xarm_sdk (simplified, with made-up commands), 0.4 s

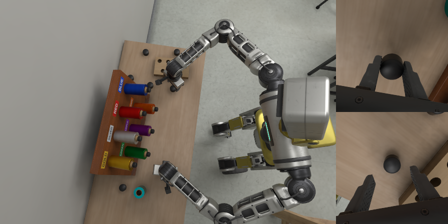R 433 -341 73, 0 0 -100, 52 -85 0, 60. L 545 100 52, 12 -1 -99, 96 -24 12, 35. Base. Camera 513 81 1228, -3 -23 -97, -99 13 0
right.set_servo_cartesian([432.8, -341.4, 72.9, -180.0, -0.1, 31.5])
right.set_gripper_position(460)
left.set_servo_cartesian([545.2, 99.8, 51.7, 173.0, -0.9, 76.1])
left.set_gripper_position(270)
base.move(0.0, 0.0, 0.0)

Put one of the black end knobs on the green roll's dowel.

left.set_servo_cartesian([537.3, 96.8, 81.9, 155.6, -2.4, 73.4])
left.set_gripper_position(183)
base.move(0.1, 0.0, 0.0)
